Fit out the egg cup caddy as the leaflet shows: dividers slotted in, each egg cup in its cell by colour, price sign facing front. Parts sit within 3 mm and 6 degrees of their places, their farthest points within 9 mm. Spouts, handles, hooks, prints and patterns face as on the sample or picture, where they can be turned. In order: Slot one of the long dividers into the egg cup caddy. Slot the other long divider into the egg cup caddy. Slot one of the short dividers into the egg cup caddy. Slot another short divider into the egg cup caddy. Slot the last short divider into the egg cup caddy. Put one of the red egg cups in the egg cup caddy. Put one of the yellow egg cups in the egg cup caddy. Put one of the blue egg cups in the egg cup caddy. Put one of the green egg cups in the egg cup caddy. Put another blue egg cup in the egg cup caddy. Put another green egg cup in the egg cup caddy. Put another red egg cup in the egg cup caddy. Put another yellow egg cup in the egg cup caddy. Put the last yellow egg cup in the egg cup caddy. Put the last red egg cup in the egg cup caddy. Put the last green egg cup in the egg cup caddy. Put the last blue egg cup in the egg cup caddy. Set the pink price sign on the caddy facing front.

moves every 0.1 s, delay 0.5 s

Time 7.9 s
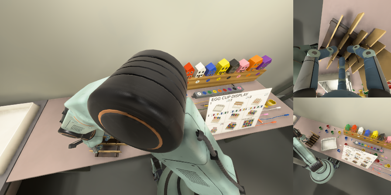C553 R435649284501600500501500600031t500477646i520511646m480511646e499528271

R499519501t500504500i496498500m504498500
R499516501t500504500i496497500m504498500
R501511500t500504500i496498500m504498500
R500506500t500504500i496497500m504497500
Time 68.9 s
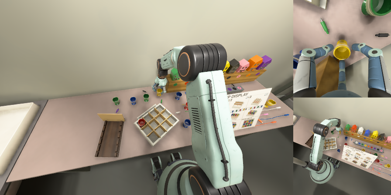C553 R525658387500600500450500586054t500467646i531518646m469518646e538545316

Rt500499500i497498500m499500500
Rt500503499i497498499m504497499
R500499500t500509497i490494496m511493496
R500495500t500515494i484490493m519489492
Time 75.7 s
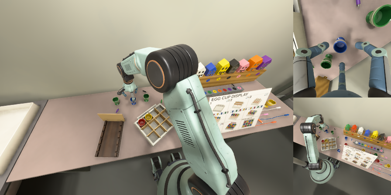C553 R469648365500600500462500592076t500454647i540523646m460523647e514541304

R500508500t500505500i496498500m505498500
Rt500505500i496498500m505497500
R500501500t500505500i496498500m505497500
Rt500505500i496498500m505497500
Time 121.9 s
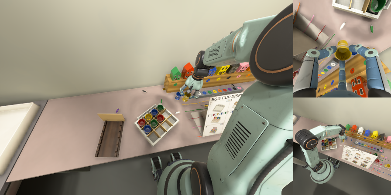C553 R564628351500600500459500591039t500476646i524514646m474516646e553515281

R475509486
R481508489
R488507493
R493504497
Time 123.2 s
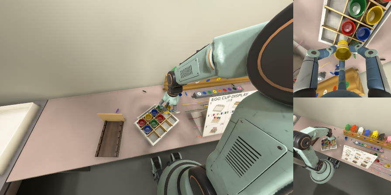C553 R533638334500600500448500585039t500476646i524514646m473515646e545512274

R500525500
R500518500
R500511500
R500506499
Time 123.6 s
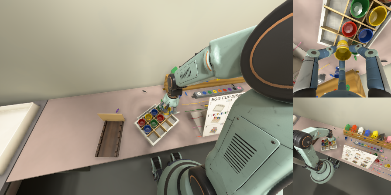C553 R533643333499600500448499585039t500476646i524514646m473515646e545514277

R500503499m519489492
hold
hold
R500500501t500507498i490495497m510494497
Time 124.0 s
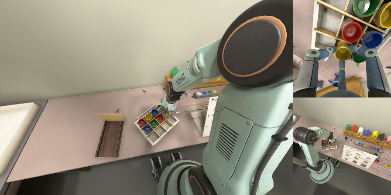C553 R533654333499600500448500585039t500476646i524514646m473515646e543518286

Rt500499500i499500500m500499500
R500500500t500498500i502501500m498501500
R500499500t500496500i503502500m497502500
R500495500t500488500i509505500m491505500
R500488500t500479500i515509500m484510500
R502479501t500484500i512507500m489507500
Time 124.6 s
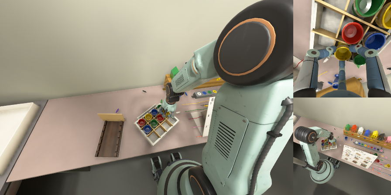C553 R533655333499600500448499585040t500476646i524514646m473515646e543518287

R505471503m495503500
R516469511
R528472520500501499500
R538478527500502499500
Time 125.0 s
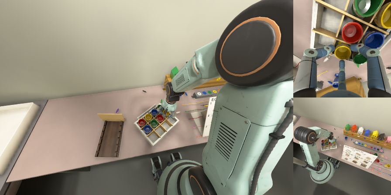C553 R533654333499600500448499585049t500470647i528516647m470517646e543518286

R542485530500503499500
R544490533500503499500
R544494534500502499500
R545498534500502499500
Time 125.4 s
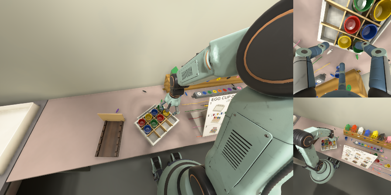C553 R538641337499600501448499585076t500454647i539523647m459523646e545514279

R546500534501503499500
R547502532501503499500
R548502529501502499500
R548502525501502499500
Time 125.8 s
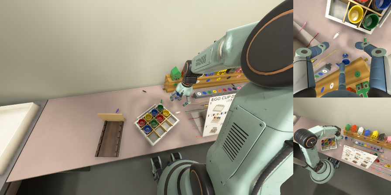C553 R556635350500600500451500587076t500454647i540523647m460523646e550515282

R546501521501502499500
R540501516501502499500
R535500512
R527500509
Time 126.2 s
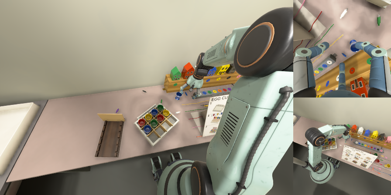C553 R573635362500600501454500589076t500454647i540523647m460523646e557522293

R521500507
R514500504
R507499503
R503500501
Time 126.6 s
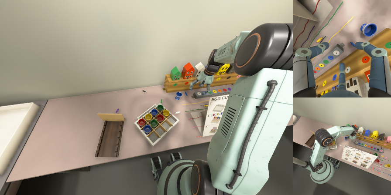C553 R595636372501600501457499590076t500454647i540523647m460523646e565528301

hold
hold
hold
B500499500
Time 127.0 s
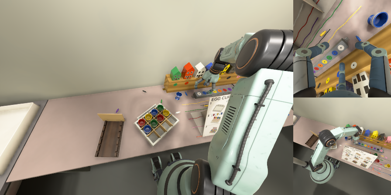C553 R603636375501600502457499590076t500454647i540523647m460523646e570532303

B500495500
R500500500 B500489500
B500483500
B500478500
B500474500
B500470500
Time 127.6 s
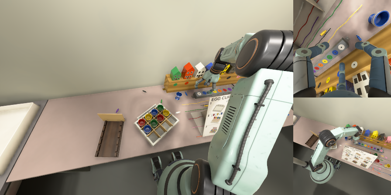C553 R603636375501600502457499590076t500454647i540523647m460523646e570532304

B500467501
B500465501
B501463500
B501464500
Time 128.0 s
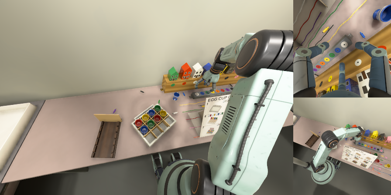C553 R603636375501600502457499590076t500454647i540523647m460523646e572532304

B500465500
B500467500
B500469500
B500473501
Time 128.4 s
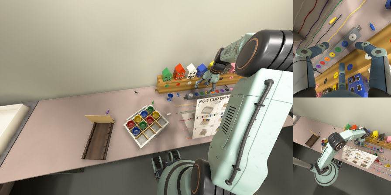C553 R603636375501600502457499590076t500454647i540523647m460523646e570532304

B500477501
B500482500
B500488500
B500494500
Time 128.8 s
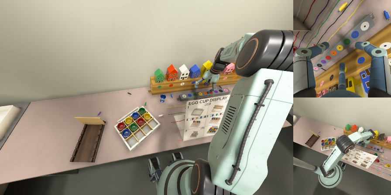C553 R603636375501600502457499590076t500454647i540523647m460523646e570532304

hold
hold
R505499500
R513499500
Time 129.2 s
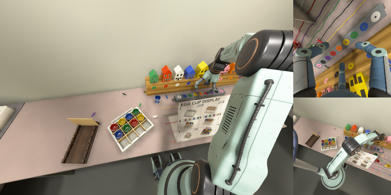C553 R603636375501600502457499590076t500454647i540523647m460523646e570532304

R524497499
R533495499
R544492501
R552491502
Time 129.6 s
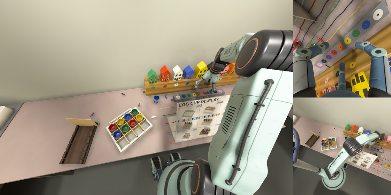C553 R603636375501600502457499590076t500454647i540523647m460523646e570532304

R555490503500499499500
R556489502
R555491500
R556495497
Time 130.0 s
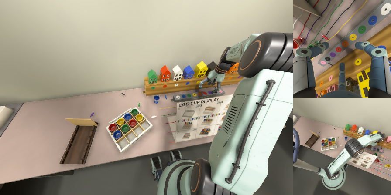C553 R613634375501600502457499590076t500454647i540523647m460523646e575534304

R555501492501499499500
R554506486
R551512481
R548517477
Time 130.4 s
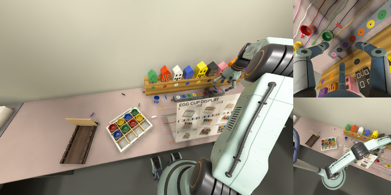C553 R633631376501600502456499590076t500454647i540523647m460523646e587542306

R545520474500499499500
R543521473
R537521475
R532520477
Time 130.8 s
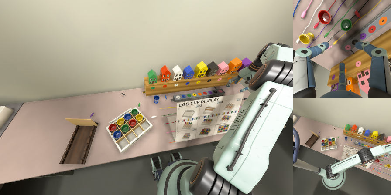C553 R660630373502600502455499589076t500454647i540523647m460523646e601554307

R526518481
R520516484
R513513489
R508510493
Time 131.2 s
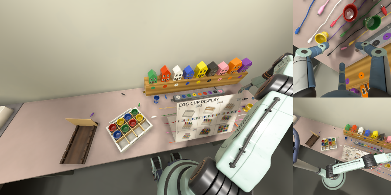C553 R678637363502600502454499589076t500454647i540523647m460523646e613565303

R504506497
R502502499
hold
R500500500
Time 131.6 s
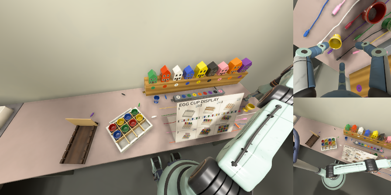C553 R691646353502600502454499589076t500454647i540523647m460523646e621574299

hold
hold
R503509498t500505500i496497500m504498500
R505517495
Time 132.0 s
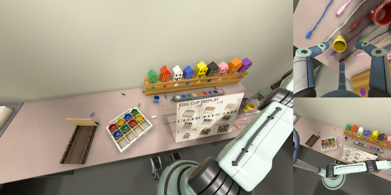C553 R694649351503600502454499589076t500454647i540523647m460523646e622576299

R504520496500499500500t500505500i496497500m504498500
R502517499t500505500i496498500m504497500
R500512500t500505500i496498500m504497500
R500508500t500505500i496498500m504498500
Rt500505500i496498500m504498500
Rt500505500i496498500m504498500
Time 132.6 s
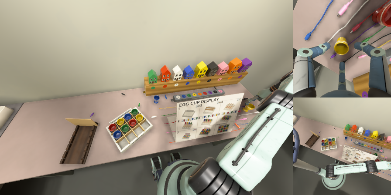C553 R695653350503600502454499589069t500458647i537521647m462522646e623578298

Rt500505500i496498500m504498500
Rt500505500i496498500m504498500
Rt500505500i496497500m504498500
Rt500505500i496497500m504498500
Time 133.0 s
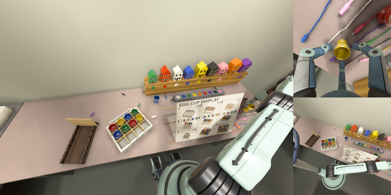C553 R695658350503600502453499588060t500463647i533519647m466519647e624580298

Rt500505500i496497500m504498500
Rt500501500i495498500m504497500
Rt500503499i496498499m504498499
Rt500509496i489494495m511493495
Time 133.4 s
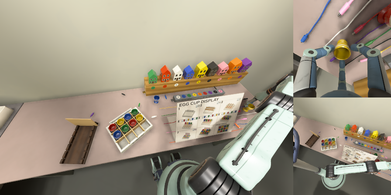C553 R695658350503600503453499588050t500469647i529517647m470517646e624580299

R500500500t500516494i482490492m518490492
R500495500t500516493i481489491m519489491
R499488500
R498476499t500515494
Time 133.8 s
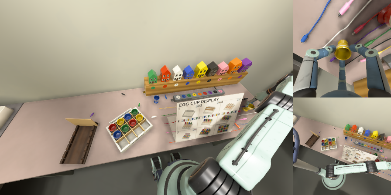C553 R695658350503600503453499588043t500473647i526515647m473515647e624580298

R496465498
R491455496
R486449494
R480447492
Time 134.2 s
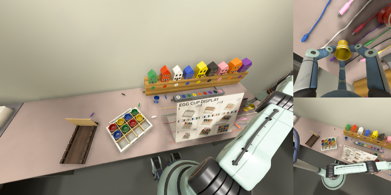C553 R695657350503600502453499588040t500474646i524514646m475515646e623580298

R476449490500500500500
R472451489
R468454488
R464457488
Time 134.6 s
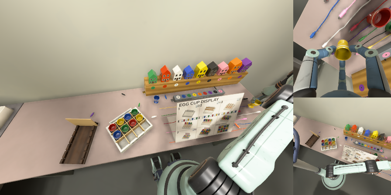C553 R693641349503600503453499588040t500475646i524514646m475515646e621570297

R462460488
R458463487
R455468487
R453473487
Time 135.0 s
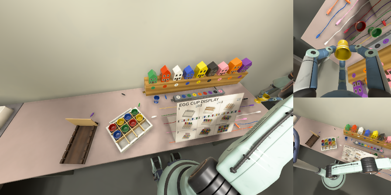C553 R682619345504600503453499588040t500475646i524514646m475515646e610549293

R451477487
R448481486
R447484486
R446488487
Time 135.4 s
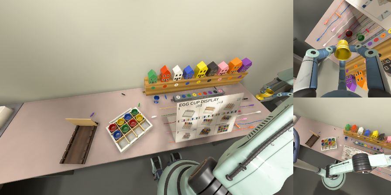C553 R665602339504600503453499588040t500475646i524514646m475515646e595530287

R446492487
R445495487
R445497487499499501500
R445499488m518487492
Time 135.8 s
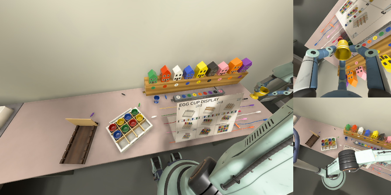C553 R646594334504600503453499588040t500475646i524514646m475515646e576517278

R445501488500499501500
R445502488500499501500
R445504487
R446506487500499501500
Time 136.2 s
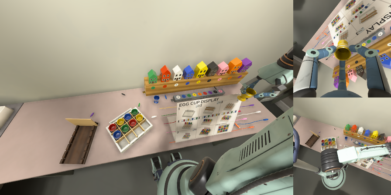C553 R623590328504600503453499588040t500475646i524514646m475515646e559510266

R446507488500499501500
R446509488
R445510488499499501500
R446511488
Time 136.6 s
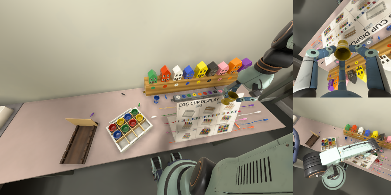C553 R599590322504600503452499588040t500474646i524514646m475515646e545507252

R447512488500499501500
R447513488500498502500
R446514488
R447515488
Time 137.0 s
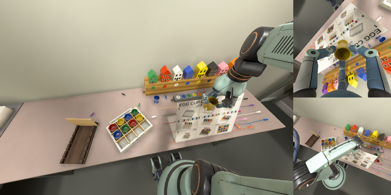C553 R572594315504600503451500587040t500474646i524514646m475515646e541507236

R448516488500499501500
R448517488
R446519487
R446520487500499502500
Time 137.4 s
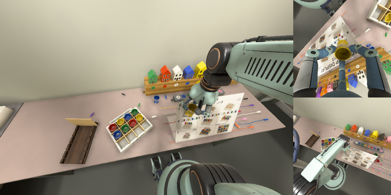C553 R552598310504600503450500586040t500474646i524514646m475515646e548508226

R448520487
R448521487
R447522486
R448523486
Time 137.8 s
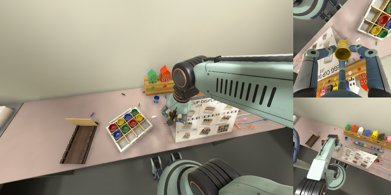C553 R530605304504600503448500586040t500474646i524514646m475515646e560507230

R448523486
R449524486
R450525486
R454524488t500514494i482488491
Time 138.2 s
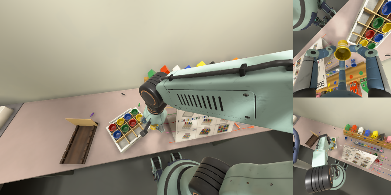C553 R505615297503600503448499585040t500474646i524514646m475515646e560507244

R459522489
R466520490
R473517492
R481513495
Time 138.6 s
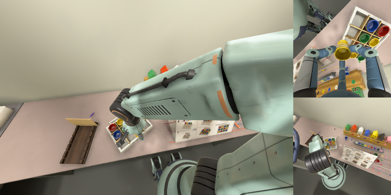C553 R484625291503600503448499585040t500474646i524514646m475515646e546508258

R487510497
R493506498
R497503499
hold
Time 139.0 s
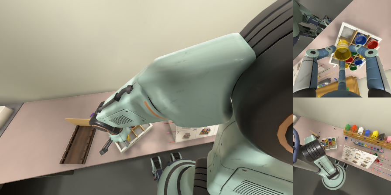C553 R468634286503600502448499585040t500474646i524513646m475514646e529512265

hold
hold
R499507499
R498514499499499500500
